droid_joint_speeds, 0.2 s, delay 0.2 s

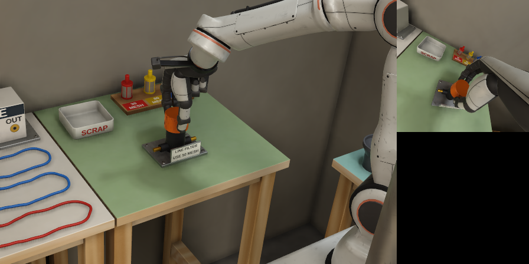R joints -18 2 118 -47 39 51, 596 121 100, -1 0 -100, 96 -27 -1, 53, tips 22 29 177, 34 103 178, 9 103 178, -14 61 80, -31 59 72. Torso joints 454. Camera -466 824 873, 68 -49 -54, -54 -84 8

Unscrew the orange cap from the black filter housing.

[-0.24, 0.56, -0.71, -0.37, 1.64, 0.98, 0.51, -0.003, -0.007, 0.000, -0.002, 0.017, 0.000, 0.000, 0.011, 0.000, 0.001, -0.008, 0.026, -0.001, -0.007, 0.023, 0.000]
